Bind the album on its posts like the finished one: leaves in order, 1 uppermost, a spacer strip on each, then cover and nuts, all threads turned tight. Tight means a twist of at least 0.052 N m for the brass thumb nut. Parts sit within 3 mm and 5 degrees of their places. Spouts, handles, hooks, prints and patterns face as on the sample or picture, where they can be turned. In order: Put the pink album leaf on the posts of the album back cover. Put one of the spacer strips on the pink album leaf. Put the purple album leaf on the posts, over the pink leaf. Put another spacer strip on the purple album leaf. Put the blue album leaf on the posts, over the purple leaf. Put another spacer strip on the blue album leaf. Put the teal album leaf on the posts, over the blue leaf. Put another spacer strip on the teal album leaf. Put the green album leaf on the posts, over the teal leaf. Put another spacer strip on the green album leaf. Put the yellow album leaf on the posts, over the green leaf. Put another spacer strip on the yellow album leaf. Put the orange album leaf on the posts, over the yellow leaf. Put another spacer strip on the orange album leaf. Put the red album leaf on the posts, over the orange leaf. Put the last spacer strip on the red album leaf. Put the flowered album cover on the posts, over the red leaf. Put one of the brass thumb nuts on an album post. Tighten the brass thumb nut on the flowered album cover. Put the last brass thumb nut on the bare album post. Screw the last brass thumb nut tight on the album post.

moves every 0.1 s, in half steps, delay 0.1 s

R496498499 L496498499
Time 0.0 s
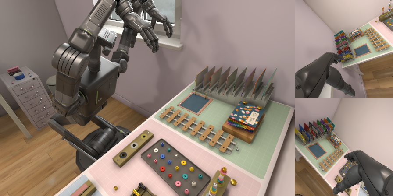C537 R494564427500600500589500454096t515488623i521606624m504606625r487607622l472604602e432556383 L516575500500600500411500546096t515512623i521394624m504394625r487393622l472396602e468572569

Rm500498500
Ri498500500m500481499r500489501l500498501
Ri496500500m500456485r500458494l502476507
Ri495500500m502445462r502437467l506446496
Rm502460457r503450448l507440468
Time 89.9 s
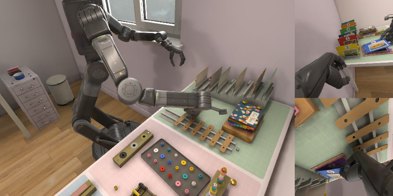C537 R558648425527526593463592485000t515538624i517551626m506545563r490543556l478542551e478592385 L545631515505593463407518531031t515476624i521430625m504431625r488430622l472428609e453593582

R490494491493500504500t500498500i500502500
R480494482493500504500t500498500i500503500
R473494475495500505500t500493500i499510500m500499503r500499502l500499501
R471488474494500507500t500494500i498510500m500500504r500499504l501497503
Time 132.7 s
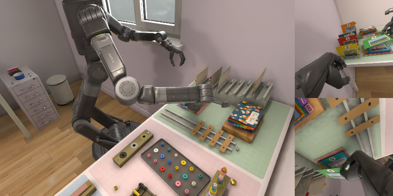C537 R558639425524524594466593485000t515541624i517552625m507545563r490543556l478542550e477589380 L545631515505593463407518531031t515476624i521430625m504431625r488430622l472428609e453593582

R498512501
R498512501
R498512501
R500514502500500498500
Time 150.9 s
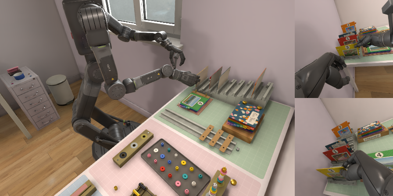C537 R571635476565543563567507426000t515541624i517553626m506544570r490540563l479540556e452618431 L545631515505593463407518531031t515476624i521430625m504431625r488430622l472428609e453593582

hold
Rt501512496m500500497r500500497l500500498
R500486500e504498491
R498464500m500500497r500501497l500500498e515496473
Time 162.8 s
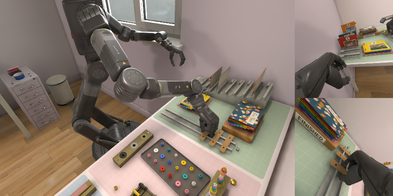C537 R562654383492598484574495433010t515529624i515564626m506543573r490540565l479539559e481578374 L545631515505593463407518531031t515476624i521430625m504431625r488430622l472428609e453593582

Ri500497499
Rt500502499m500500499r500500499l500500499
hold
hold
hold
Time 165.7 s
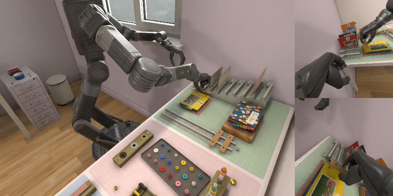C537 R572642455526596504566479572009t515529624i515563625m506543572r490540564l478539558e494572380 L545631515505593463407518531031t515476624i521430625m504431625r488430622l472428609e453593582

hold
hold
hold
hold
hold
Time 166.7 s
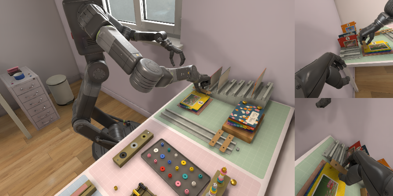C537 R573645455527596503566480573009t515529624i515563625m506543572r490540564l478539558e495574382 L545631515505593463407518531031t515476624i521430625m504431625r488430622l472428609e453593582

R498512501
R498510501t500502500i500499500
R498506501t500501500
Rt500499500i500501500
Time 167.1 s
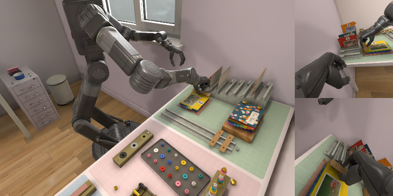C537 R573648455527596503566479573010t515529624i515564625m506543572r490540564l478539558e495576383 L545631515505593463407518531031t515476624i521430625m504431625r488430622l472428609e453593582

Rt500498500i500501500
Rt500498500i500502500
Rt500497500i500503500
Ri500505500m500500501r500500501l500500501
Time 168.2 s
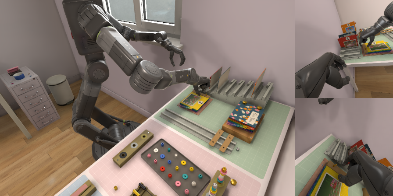C537 R573648455527596503566479573017t515524624i515569625m506543574r490540566l479539559e495576383 L545631515505593463407518531031t515476624i521430625m504431625r488430622l472428609e453593582

R499460498502504500500
R502450490510510501500t500504500i500496500
R502456482518516502500t500501500m500500499
R505458470526522504500m500501500
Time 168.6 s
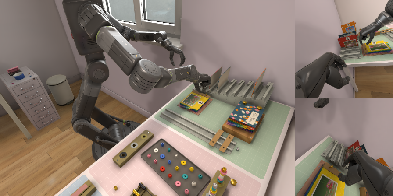C537 R573642454527596505568477570011t515528624i515565626m506543574r490540566l479539559e494574381 L545631515505593463407518531031t515476624i521430625m504431625r488430622l472428609e453593582

R509452465532528506500i500497499
R511446457537534507500t500501500m500500499r500500499l500500499
R511442455544538507500i500499500m500499500r499500500l499500500
R517442451546542507500m500500499r500500499l500500499
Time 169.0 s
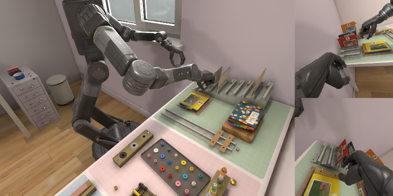C537 R575633448525595520580468550010t515528624i515563625m506544574r490540566l479539559e488572375 L545631515505593463407518531031t515476624i521430625m504431625r488430622l472428609e453593582

R521446452546540507500i500499500
R531452452546542507500i500501500m500500501r500500501l501500501
R542462455546542507500r500500501
R556472457546542507500l500500501
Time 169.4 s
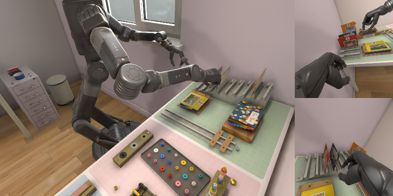C537 R580622439529586541592463514009t515529624i515563625m507544573r490540565l479539559e481574371 L545631515505593463407518531031t515476624i521430625m504431625r488430622l472428609e453593582

R567478457544540507500
R571482458544540507500
R571482458544542507500
R571482458546542507500
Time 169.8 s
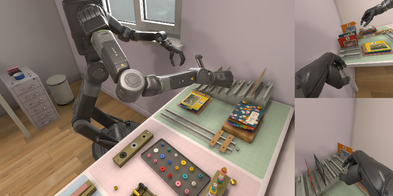C537 R593617430538572557592470476009t515529624i515564625m507543574r490540566l479539560e481581376 L545631515505593463407518531031t515476624i521430625m504431625r488430622l472428609e453593582

R572484459546542507500
R567484463542540505500
R562484466538538505500e536524561
R555486471534532505500e536514553
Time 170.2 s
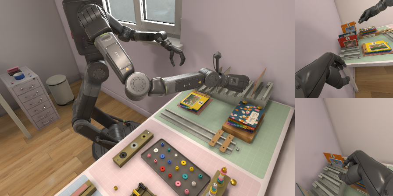C537 R609614422552555565582488444009t515529624i515564625m507543574r490540566l479539560e486589388 L545631515505593463407518531031t515476624i521430625m504431625r488430622l472428609e453593582

R546486474528526505500
R531492483520520503500
R521490489514514502500
R509496496508508502500
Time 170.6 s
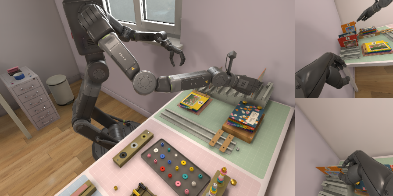C537 R619611417563544564570504429009t515529624i515564625m507543574r490540566l479539560e493591397 L545631515505593463407518531031t515476624i521430625m504431625r488430622l472428609e453594582

R502494499
hold
hold
hold
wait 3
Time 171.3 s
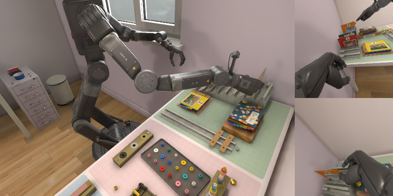C537 R621611416565542563567507427009t515529624i515564625m507543574r490540566l479539560e494591399 L545631515505593463407518531031t515476624i521430625m504431625r488430622l472428609e453593582

R507502512
R515508520
R524514527
R524514527
R522512526
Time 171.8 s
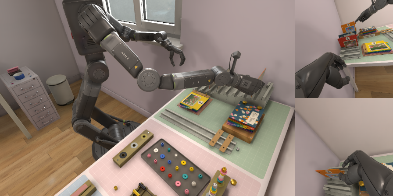C537 R624613419565542563568507427009t515529624i515564625m507543574r490540566l479539560e497591403 L545631515505593463407518531031t515476624i521430625m504431625r488430622l472428609e453593582

R519508521500502500500
R511504513
hold
hold
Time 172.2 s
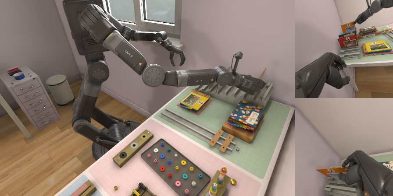C537 R628616423565542563567507426009t515529624i515564625m507543574r490540566l479539560e502589408 L545631515505593463407518531031t515476624i521430625m504431625r488430622l472428609e453593582

Rt500502500i500498500
Rt500504500i500496500
Rt500504500i500496500
Rt500504500i500496500
Rt500504500i501496500
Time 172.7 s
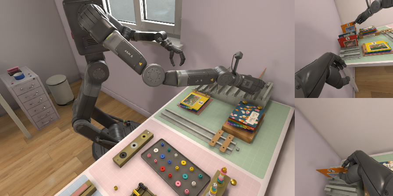C537 R628616423565543563567507426004t515532624i516561625m507543574r490540566l479539560e502589408 L545631515505593463407518531031t515476624i521430625m504431625r488430622l472428609e453594582

Ri501495500
Rt500504500i501495500
Rt500504500i500495500
Rt500504500i500495500
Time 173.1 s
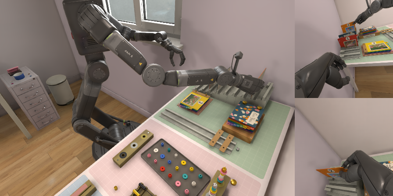C537 R628616423565543563567507426000t515537624i517555626m507543574r490540566l479539560e502589408 L545631515505593463407518531031t515476624i521430625m504431625r488430622l472428609e453593582

Rt499504500
Rt500502499
Rt500506497i501493497m500500498r500500498l500500499
Rt501510496i502489495m500500497r500500497l501500497
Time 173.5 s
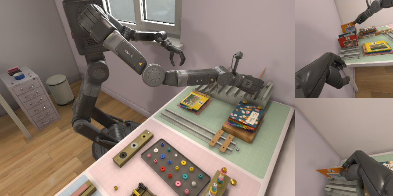C537 R628616423565542563567507426000t515539625i516553626m507543574r490540566l479539560e502589408 L545631515505593463407518531031t515476624i521430625m504431625r488430622l472428609e453593582

Rt501511496m500500497r500500497
Rm500500497r500500497l501501497
Rm500500497r500500497
Rm500500497r500500497l500500498
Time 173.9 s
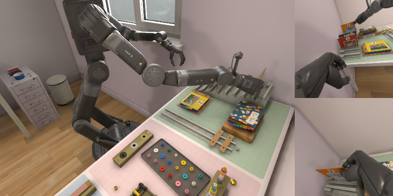C537 R628616423565543563567507426000t515540624i517552625m507544570r490540562l479540556e502589408 L545631515505593463407518531031t515476624i521430625m504431625r488430622l472428609e453593582

Rm500500497r500500497l500500498
hold
Rm500500497r500501497l500501498
R496484501
R496462501t502510497m500500497l500501498
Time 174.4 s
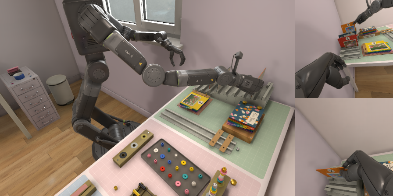C537 R628616423565543563567507426000t515540624i517552625m507544566r490540558l479540553e502589408 L545631515505593463407518531031t515476624i521430625m504431625r488430622l472428609e453593582

R486450490
R468454471m500501498r500501499l500501499
R447472447
R431484429
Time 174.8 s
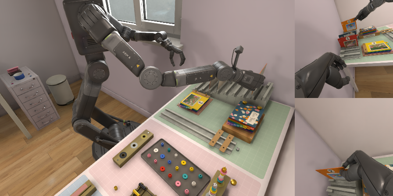C537 R624608419565543563567507426000t515540624i517552625m507544563r490541557l478541551e499590404 L545631515505593463407518531031t515476624i521430625m504431625r488430622l472428609e453593582

R421494420r499501499e425498413
R420496418
R419496420
R417498421
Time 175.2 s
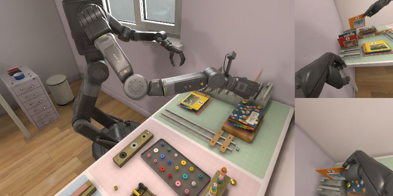C537 R609607403565543563567507426000t515540624i517552625m507545563r490542556l478542551e485590388 L545631514505593463407518531031t515476624i521430625m504431625r488430622l472428609e453593582

R420500441506500508500
R425508469515502520500
R432516501525504533500
R439522528532506543500e477482478
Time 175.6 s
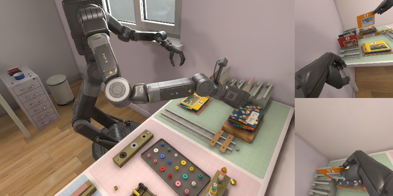C537 R594608392562544565565518426000t515540624i517552625m507545563r490542556l478542551e470586375 L545631515505593463407518531031t515476624i521430625m504431625r488430622l472428609e453593582

R444524543535508548500e490484483
R443526547537508551500
R441528547536508553500
R441526547536506553500
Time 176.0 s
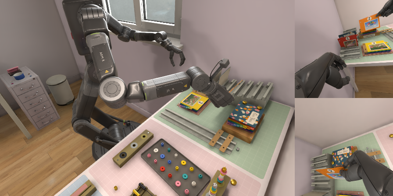C537 R582614400551546573549554431000t515540624i517552625m507545563r490542556l478542551e467583371 L545631515505593463407518531031t515476624i521430625m504431625r488430622l472428609e453593582

R443528547538506553500
R443530547539506551500
R443530547539508551500
R441528547537508551500
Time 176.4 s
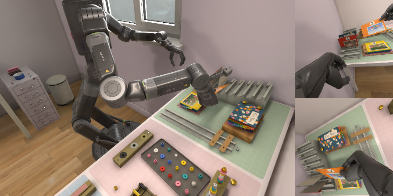C537 R570620410539542582520583448000t515540624i517552625m507545563r490542556l478542551e467583371 L545631515505593463407518531031t515476624i521430625m504431625r488430622l472428609e453593582

R443528545535506550500
R447528544535506548500
R459534541532506543500
R477540533526504536500
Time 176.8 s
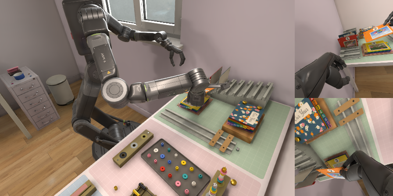C537 R558626419530533589487594470000t515540624i517552625m507545563r490542556l478542551e468585373 L545631515505593463407518531031t515476624i521430625m504431625r488430622l472428609e453593582

R493542527520502528500
R503536519515502520500
R505526514509502513500
hold
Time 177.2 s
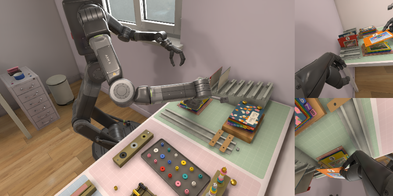C537 R557634423527526593469594483000t515540624i517552625m507545563r490542556l478542551e472590379 L545631515505593463407518531031t515476624i521430625m504431625r488430622l472428609e453593582

R500500502500500502500
hold
hold
hold
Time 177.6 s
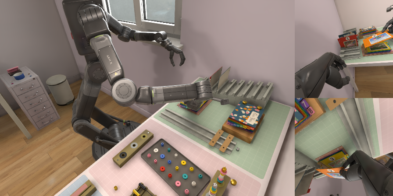C537 R557635424527526593467593483000t515540624i517552625m507545563r490542556l478542551e474590380 L545631515505593463407518531031t515476624i521430625m504431625r488430622l472428609e453593582

hold
hold
R499510504502500499500
R502522507505498495500
R502524507
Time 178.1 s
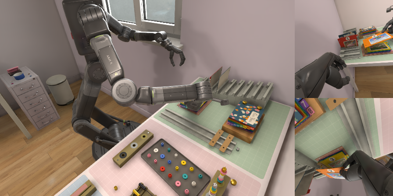C537 R558636424527525593468593484000t515540624i517552625m507545563r490542556l478542551e474591381 L545631515505593463407518531031t515476624i521430625m504431625r488430622l472428609e453593582

R501516504
R498512501
R498512501
R498512501
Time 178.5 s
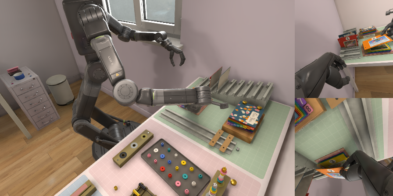C537 R558640425526523594469594485000t515540624i517552625m507545563r490542556l478542551e475592383 L545631515505593463407518531031t515476624i521430625m504431625r488430622l472428609e453593582

R500512502
R500514502502500499500
R498516501505500497500
R496518499506500493500
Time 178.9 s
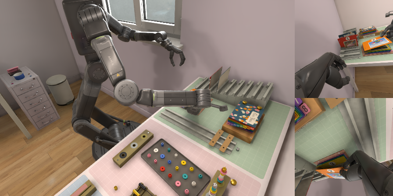C537 R558643425526522594470594486000t515540624i517552625m507545563r490542556l478542551e475593384 L545631515505593463407518531031t515476624i521430625m504431625r488430622l472428609e453593582

R497520497506500491500
R496514499
hold
hold
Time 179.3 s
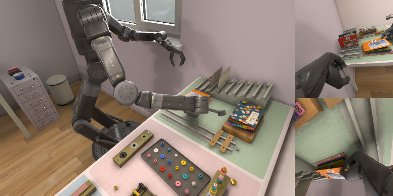C537 R558647424527517595474596490000t515540624i517552625m507545563r490542556l478542551e474595386 L545631515505593463407518531031t515476624i521430625m504431625r488430622l472428609e453593582

R500496502t501508497i501493497r500501500
R500494502t500503499i500498499r500501500
R500494502498500501500t500499500i500501500r500499500
R496494499495500505500t500498500r500499500
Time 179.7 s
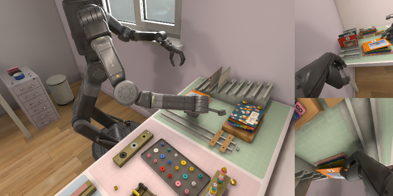C537 R558646425527518595474596490000t515540624i516553625m507545563r490543556l478542551e474595386 L545631515505593463407518531031t515476624i521430625m504431625r488430622l472428609e453593582

R488494491494500507500t500498500i500501500
R480494481495500505500t501498500i500502500
R473494475495500505500t500495500i499507500m500500502r500500501l500499501
R471488474494500507500t500493500i499508500r500498503l500500503
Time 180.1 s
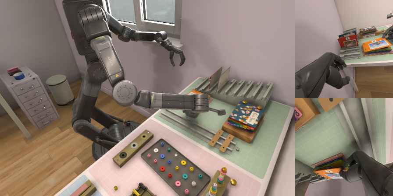C537 R556646422526522594470594486000t515537624i516555625m507545563r490542556l478542551e473594384 L545631515505593463407518531031t515476624i521430625m504431625r488430622l472428609e453593582

R470472472492500508500i499507500m500499507r500499506l501498505
R471456470487498511500t500498500i500503500m500499504r500499504l501499503
R478448464479492509500t500494500i499506500m500498505r500500503l501498504
R489452460472482503500t500493500i499507500m500499504r500500502
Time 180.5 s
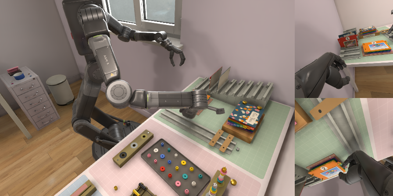C537 R550641416524531592464591479007t515531624i516563625m507544569r490540561l478540556e469590378 L545631515505593463407518531031t515476624i521430625m504431625r488430622l472428609e453593582

R506466460466472495500r500500502
R520480462461462490500m499500502r500500502l500500502
R528488462460458488500m499501502r500500502
R531490460458458487500r500500502
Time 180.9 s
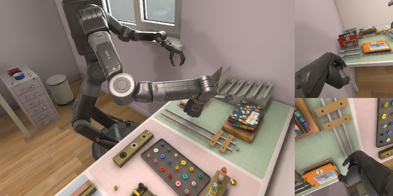C537 R552636407507552585475583451016t515525624i515569625m506543573r490540564l479539559e474582373 L545631515505593463407518531031t515476624i521430625m504431625r488430622l472428609e453593582

R527490459458458487500
R526488461458456487500r500500501
R526488461458456485500
R526490463458456485500
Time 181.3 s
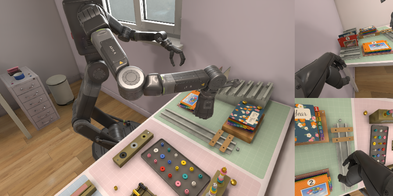C537 R557635398489574566501567425017t515524624i515570625m506543574r490540566l478539559e482576374 L545631515505593463407518531031t515476624i521430625m504431625r488430622l472428609e453593582

R524490463458456485500
R524490463458456485500
R523490465458458485500
R523490465458458487500
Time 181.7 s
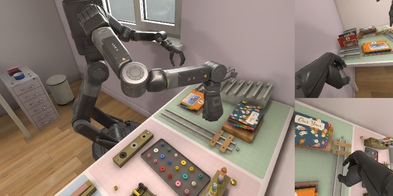C537 R562634389482591537532541415017t515524624i515570625m506543574r490540566l478539559e486573373 L545631515505593463407518531031t515476624i521430625m504431625r488430622l472428609e453593582

R521492466458458487500
R521494464460458486500
R519494468462460486500
R516502471466464487500
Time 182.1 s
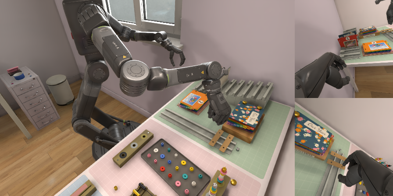C537 R567634380484599505559513421017t515524624i515570625m506543574r490540566l478539559e486570372 L545631515505593463407518531031t515476624i521430625m504431625r488430622l472428609e453593582

R512524476471470491500
R508550484479480493500
R504558493489488495500
R500548498
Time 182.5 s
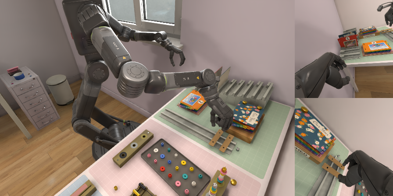C537 R571640375491598485573496432017t515524624i515570625m506543574r490540566l478539559e484571372 L545631515505593463407518531031t515476624i521430625m504431625r488430622l472428609e453593582

R498528500
hold
hold
hold
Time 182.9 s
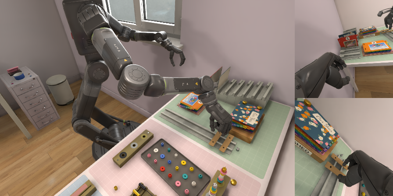C537 R571646375492598484574495433017t515524624i515570625m506543574r490540566l478539559e484575374 L545631515505593463407518531031t515476624i521430625m504431625r488430622l472428609e453593582

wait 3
R498514500e505502505
R498532500498500500500
R498542501
R496538501
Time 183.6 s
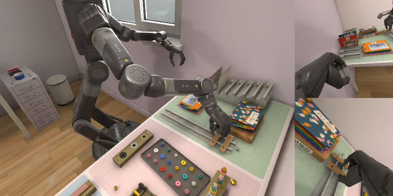C537 R571650374492598484574495433017t515524624i515570625m506543574r490540566l478539559e485576375 L545631515505593463407518531031t515476624i521430625m504431625r488430622l472428609e453593582

R496522501
hold
hold
Rt500501500i500498500
Rt500504500i500495500
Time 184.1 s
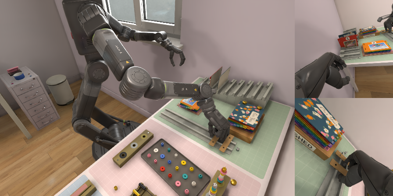C537 R570654374492598483574495433017t515524624i515570625m506543574r490540566l478539559e485578377 L545631515505593463407518531031t515476624i521430625m504431625r488430622l472428609e453593582

hold
Ri500495500
Rt500503500
Rt500500501r500500499
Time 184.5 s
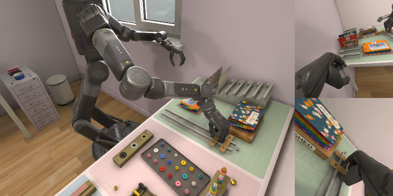C537 R570654374492598483574495433011t515528624i515565625m506543574r490540566l478539559e485578377 L545631515505593463407518531031t515476624i521430625m504431625r488430622l472428609e453593582

Rm500500499l500500499
Rt500501500i500497500r500500498
Rt500502499m500500498l501500498
Rt500503499i500497499
hold
Rt500502500
